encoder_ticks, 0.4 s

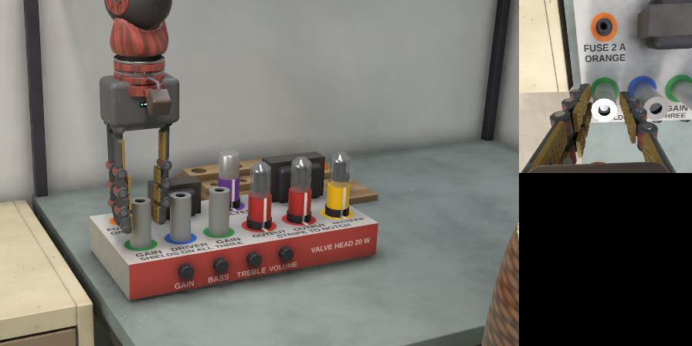R joints -32 34 25 79 0 41 32, 582 342 103, 0 0 -100, -1 -100 0, 37. Torso joints 294. Base. Camera -405 690 505, 84 -44 -32, -46 -89 3
1687,2439,2332,2952,2050,2514,2411,37,294,0,0,2048

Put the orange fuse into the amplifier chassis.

1690,2406,2318,2964,2050,2550,2409,37,294,0,0,2048
